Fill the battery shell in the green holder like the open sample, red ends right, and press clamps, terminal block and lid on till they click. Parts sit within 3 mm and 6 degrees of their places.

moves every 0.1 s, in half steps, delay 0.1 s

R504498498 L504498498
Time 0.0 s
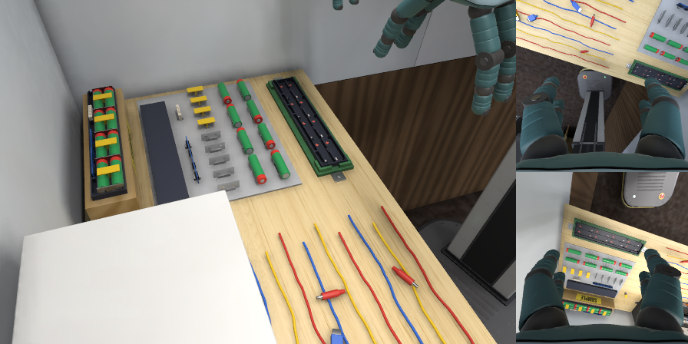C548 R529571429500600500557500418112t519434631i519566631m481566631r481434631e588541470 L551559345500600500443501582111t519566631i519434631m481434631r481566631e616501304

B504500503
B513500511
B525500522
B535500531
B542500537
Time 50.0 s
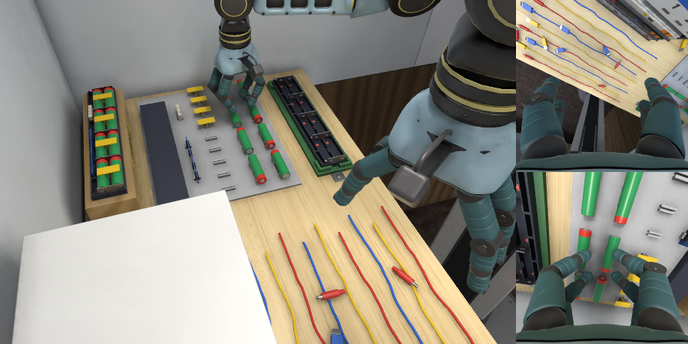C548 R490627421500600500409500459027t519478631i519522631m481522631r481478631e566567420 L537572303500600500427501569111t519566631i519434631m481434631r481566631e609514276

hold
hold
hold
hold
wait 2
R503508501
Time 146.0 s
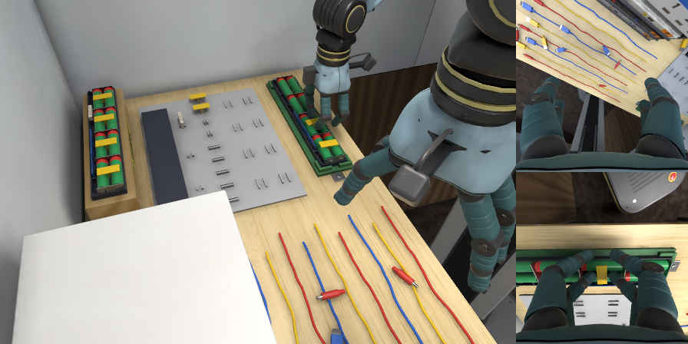C548 R536629411500600499529499404021t518481631i519518631m481519631r481482631e591541454 L537572303500600500427501569111t519566631i519434631m481434631r481566631e608515276

R503484501r500497501
R504488498m500499500r500500501
Rr500501500
Rr500502500
R503498501
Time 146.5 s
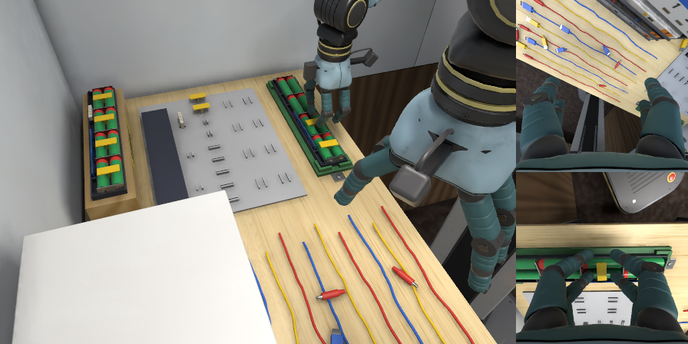C548 R536627411500600499529499404021t518481631i519518631m481519631r481480631e592541454 L537572303500600500427501569111t519566631i519434631m481434631r481566631e609515276

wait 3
R502490499
R498482501
R481482506
R457488512
R422496522
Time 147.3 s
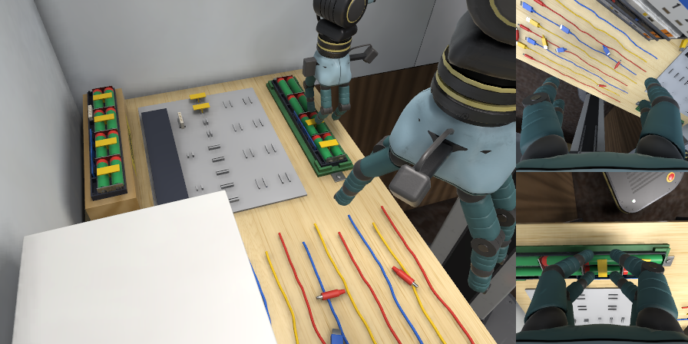C548 R535625412500600499529499404021t518481631i519518631m481519631r481481631e591540454 L537572303500600500427501569111t519566631i519434631m481434631r481566631e609515276

R387498531
R361498537
R348496541e390524481
R346496541
R351496539
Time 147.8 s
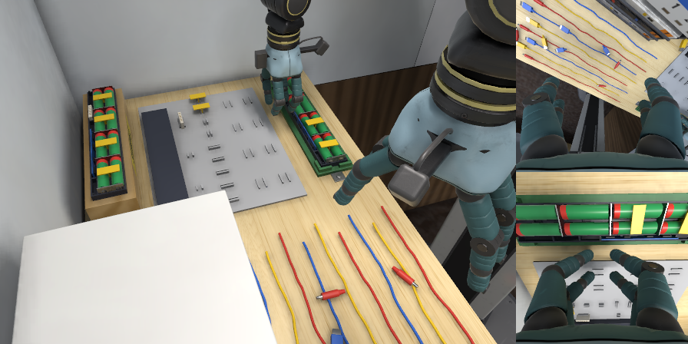C548 R506625419501600499529499404021t518481631i519519631m481519631r481481631e568545452 L537572303500600500427501569111t519566631i519434631m481434631r481566631e609515276

R369500534
R387502531
R411506525503502503500
R434510519
R460510513
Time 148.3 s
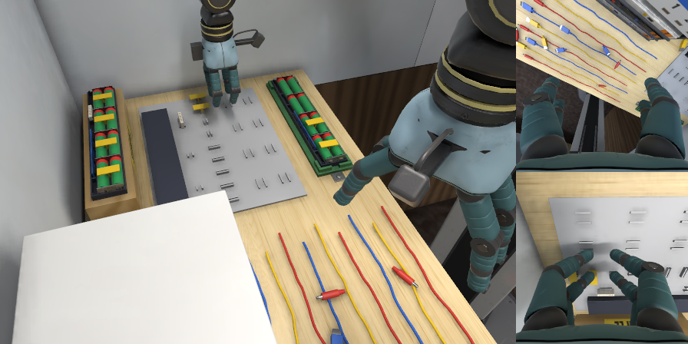C548 R479626426501600499528499404021t518481631i519519631m481519631r481481631e548546445 L537572303500600500427501569111t519566631i519434631m481434631r481566631e609515276

R479508507501500502500
R493504503
R501504502
hold
hold
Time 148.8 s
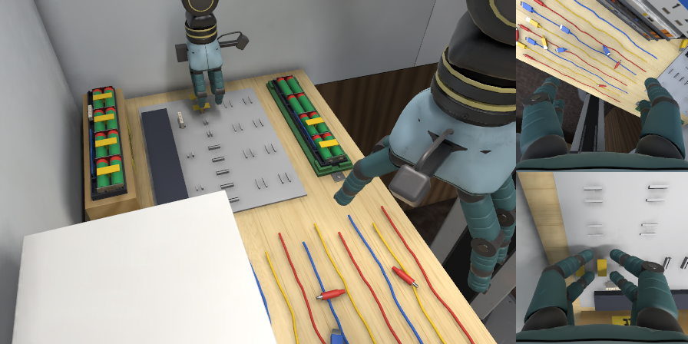C548 R475628428500600500528500404021t518481631i519519631m481519631r481481631e546546443 L537572303500600500427501569111t519566631i519434631m481434631r481566631e609515276

hold
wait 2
R504506498
R504516498
R504522498
R502522499
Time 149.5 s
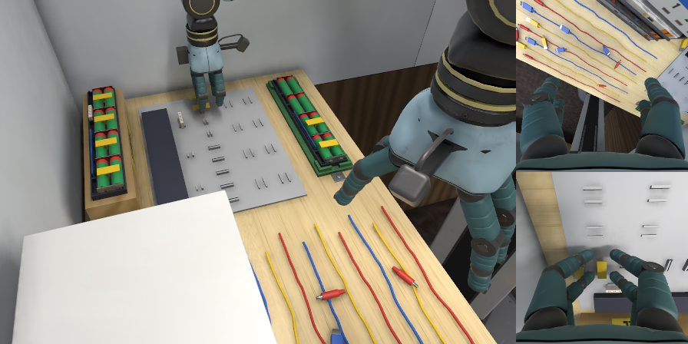C548 R475630427500600500528500404021t518481631i519519631m481519631r481481631e545547442 L537572303500600500427501569111t519566631i519434631m481434631r481566631e609515276

R503516501
R503508501t500504500i500496500m500496500r500504500
Rt500503499i500497499m500496499r500504499
Rt500503500i500497500m500496500r500504500
Rt500503499i500497499m500497499r500504499
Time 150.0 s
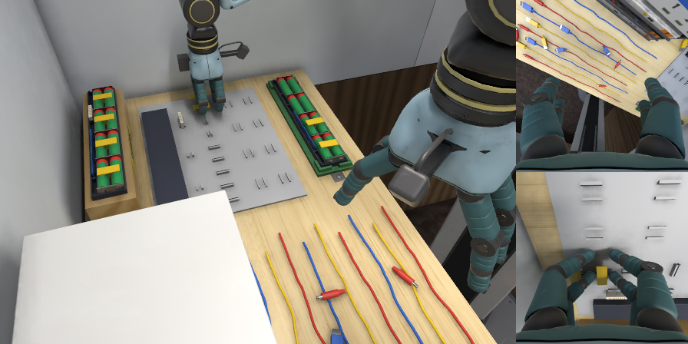C548 R475633427500600500528500404016t518484631i519516631m481516631r481484631e545548441 L537572303500600500427501569111t519566631i519434631m481434631r481566631e609515276

Rt501500500i500501500m500501500r500501500
R504492498t500501499i500498499m500498499r500503499
R504486498t500500501i500500501m500499501r500501500
R503474501
R507466501
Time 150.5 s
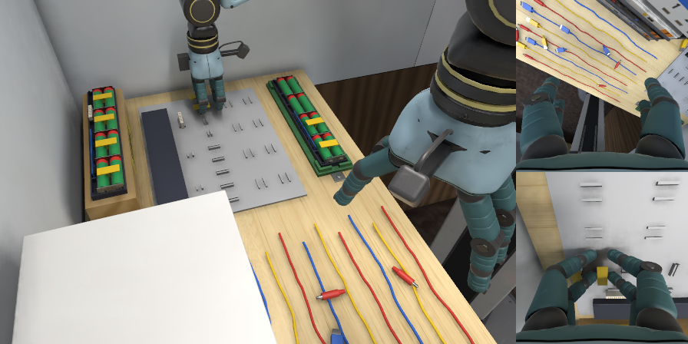C548 R475632427500600500528500404013t518485631i519515630m481516631r481485631e545547442 L537572303500600500427501569111t519566631i519434631m481434631r481566631e609515276

R527462502
R555464501
R598472502t500500499m500498499
R634480504e613490552
R658488505e633486548
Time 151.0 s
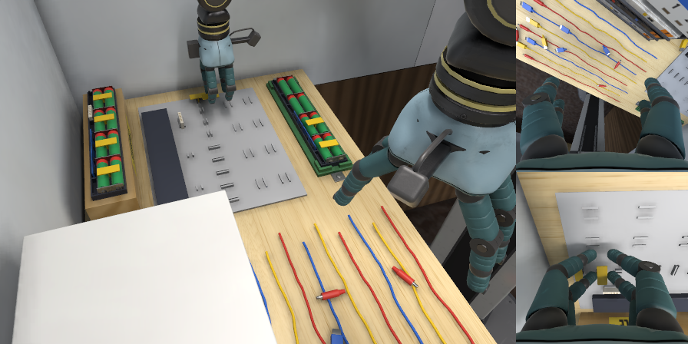C548 R486625427500600500528500404013t518485631i519515631m481515632r481485631e559544451 L537572303501600500427501569111t519566631i519434631m481434631r481566631e609515276

R667494505499498498500e642484533
R660498504e647492509
R645502504e649508478
R618506502e634518456
R591510500e608520448
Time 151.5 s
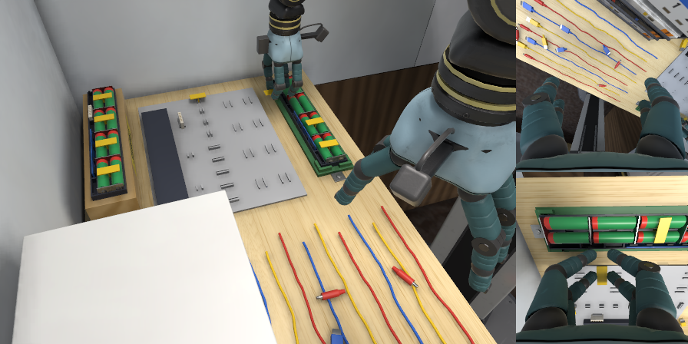C548 R520624428500600500529500404013t518485631i519515631m481515631r481485631e591544451 L537572303501600500427501569111t519566631i519434631m481434631r481566631e609515276

R561510500e571516457
R537508500e541512469
R518504501m500498499e519508483
hold
hold
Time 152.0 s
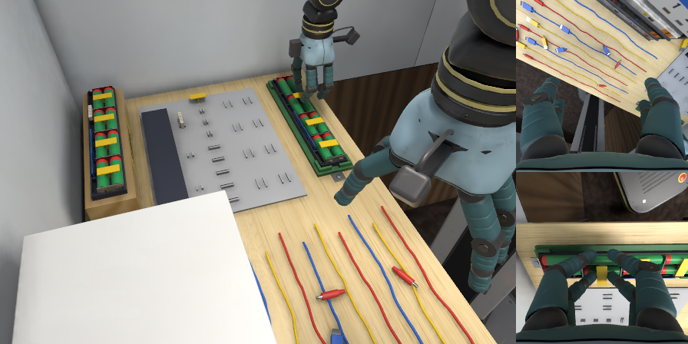C548 R530626428500600500529500404013t518485631i519515631m481515631r481485631e601546445 L537572303501600500427501569111t519566631i519434631m481434631r481566631e608515277

R502500499
Rm500499499r500502499
hold
hold
hold
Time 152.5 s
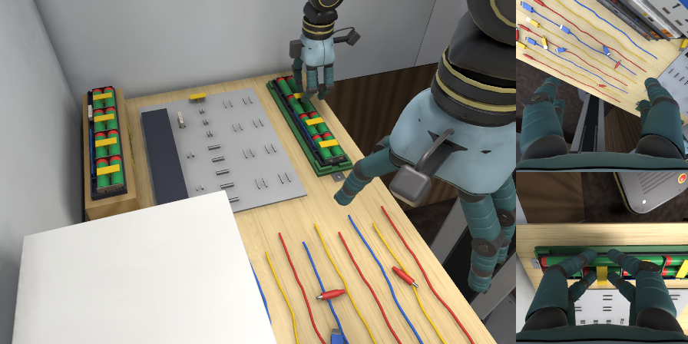C548 R530626428500600500529500404013t518485631i519515631m481515631r481485631e601547445 L537572303500600500427501569111t519566631i519434631m481434631r481566631e609515276

R502502499
R502506499m500498500
R502512499501500502500
R502514499
R502514499m500498500
R502512499
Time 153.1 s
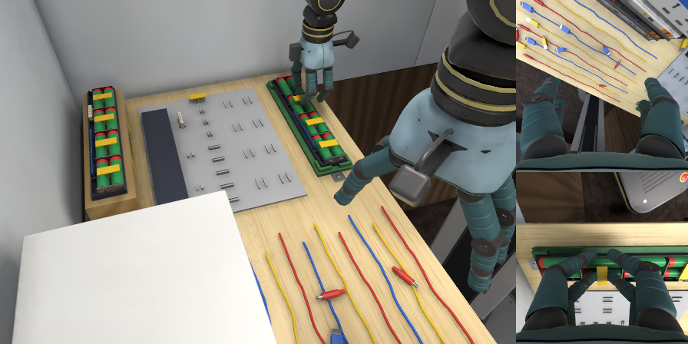C548 R530628428500600500529500404013t518485631i519515631m481515631r481485631e600547444 L537572303500600500427501569111t519566631i519434631m481434631r481566631e609515276

R503508501
Rt500496501i500504500m500503500r500497500
Rr500496500
R502500499m500504500
Rt500498500r500497500
